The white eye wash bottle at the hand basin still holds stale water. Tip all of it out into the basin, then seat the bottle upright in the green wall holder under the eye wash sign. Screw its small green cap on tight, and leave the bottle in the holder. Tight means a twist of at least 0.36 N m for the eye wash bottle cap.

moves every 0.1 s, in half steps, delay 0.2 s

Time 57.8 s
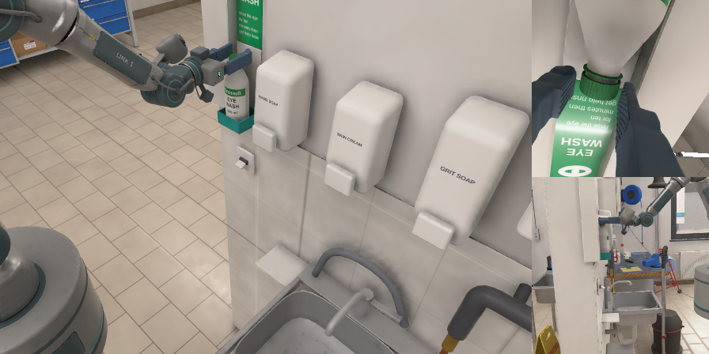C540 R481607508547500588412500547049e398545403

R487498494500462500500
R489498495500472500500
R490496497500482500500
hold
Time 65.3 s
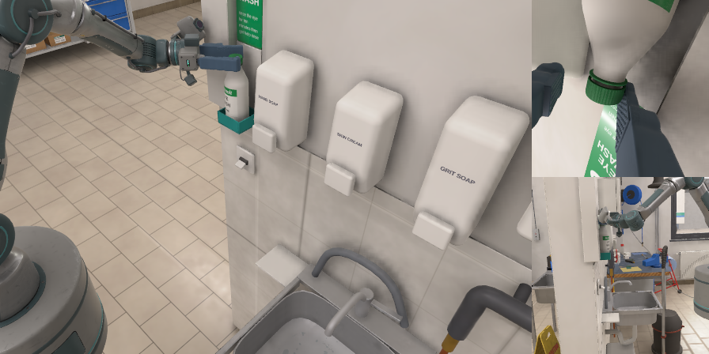C540 R489607506600499503497500600060e391557430

R456498495500498500500
R436498487500496500500
R419498479500490500500
R409498468500484500500
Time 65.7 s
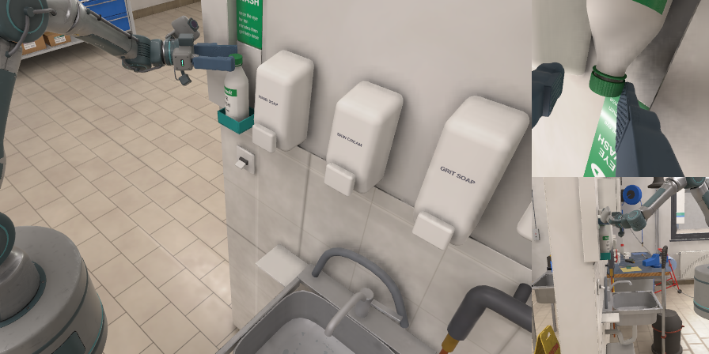C540 R482607506600499504496500600060e387554428

R407496460502482501500
R414496460502482501500
R429498466500484500500
R451500477500488500500
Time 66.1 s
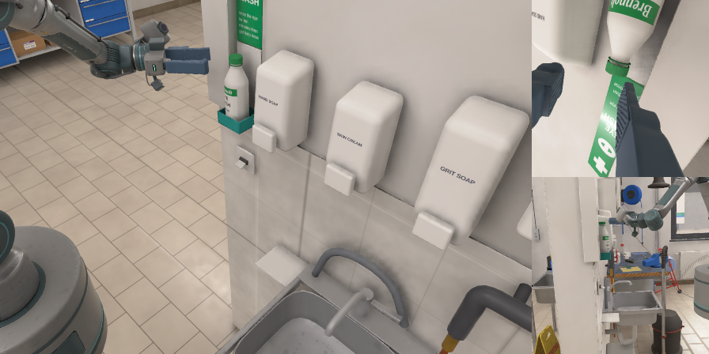C540 R463607499599500516484500599060e378546417

R470500484499492502500
R486498492
R496498495500500500500
hold
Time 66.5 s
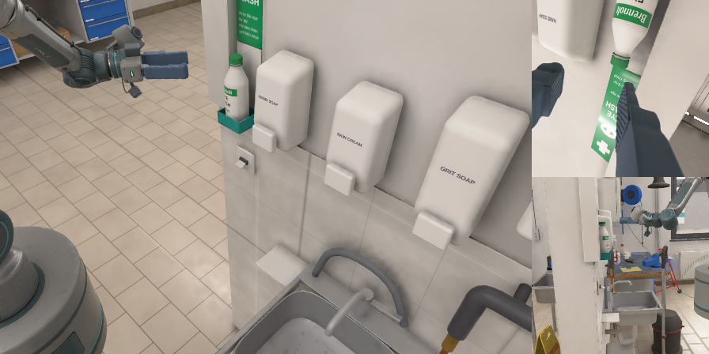C540 R454607495597500524476500597060e375543411

hold
hold
R499496495
hold
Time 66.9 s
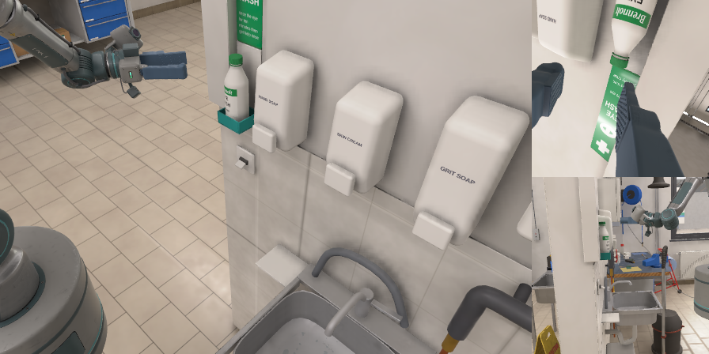C540 R453607495597500524476500597060e375543412

hold
hold
hold
hold
